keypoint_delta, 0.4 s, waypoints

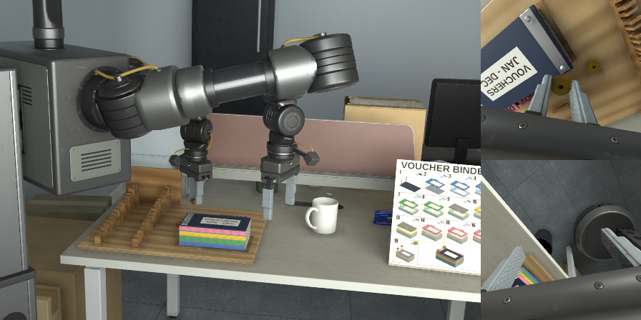R 104 495 1403, 0 100 0, -48 0 -88, 110. L -115 617 1799, 0 100 -1, -57 0 82, 27. Base. Camera 1489, 1 27 96, 100 -3 0

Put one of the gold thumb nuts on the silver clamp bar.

R500500499500499500500499500 L497502498507500494497500507 B500500500
